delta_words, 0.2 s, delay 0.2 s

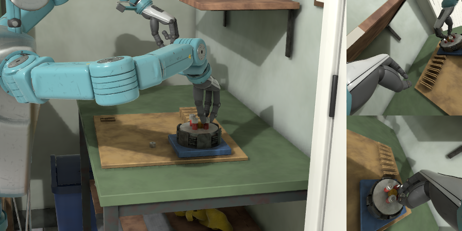R 93 457 1485, 0 100 0, 60 0 80, 8, tips 13 35 124, 23 55 124, 6 60 126. L -15 326 1814, 17 98 -5, -95 17 27, 1, tips 16 -35 124, 16 -59 125, 7 -43 74. Base. Camera 561, 0 29 96, 100 -1 0

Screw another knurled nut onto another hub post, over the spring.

R right 0 cw 16 close 8t506516495i499497499m499488495 L right 0 open 1t500501500i500500500m500500500 B500500500
